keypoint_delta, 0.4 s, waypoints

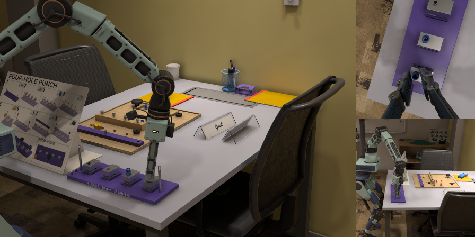R -99 690 1431, -17 99 0, 4 1 100, 21. Base. Camera 762, -1 34 94, 100 2 0

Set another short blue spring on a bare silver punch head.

R500488500500500492500500508 B500500500
